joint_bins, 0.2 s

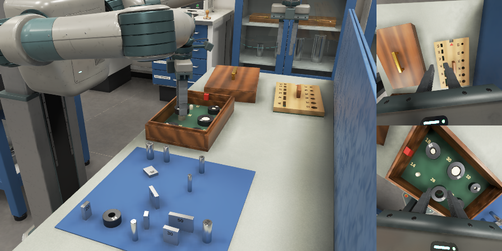R joints 99 13 -97 120 -84 82 77, 435 25 49, 0 0 -100, 48 -88 0, 48. L joints 108 44 -100 70 -79 96 -60, 706 402 166, 0 0 -100, 100 8 0, 32. Torso joints 637. Base. Camera 788 -891 484, -30 84 -45, 94 34 0

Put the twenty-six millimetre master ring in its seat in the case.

124 127 125 128 123 126 129 76 128 128 128 128 128 128 128 63 128 128 128 128
